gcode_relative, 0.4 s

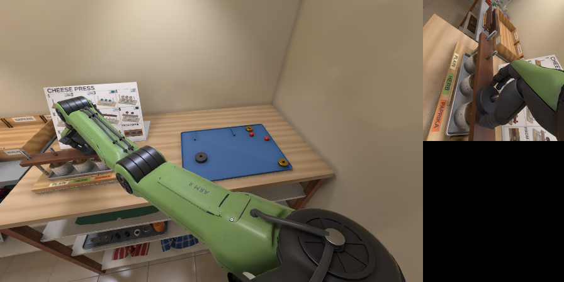R 759 50 1009, 15 -17 -97, 78 63 1, 68, tips 16 5 125, 24 87 126, 7 87 126, -10 42 59. Base. Head -38 41. Camera 117 -52 1431, 59 -46 -66, -61 -79 0

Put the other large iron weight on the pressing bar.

G91 G1 X-0.4 Y0.6 Z11.2 A0.0 B0.0 C0.0 S65.8
M100 (thumb) -0.3 1.5 0.0
M100 (index) -1.0 -0.2 0.0
M100 (middle) 0.0 -1.2 0.0
M100 (ring) 0.0 -1.2 4.4
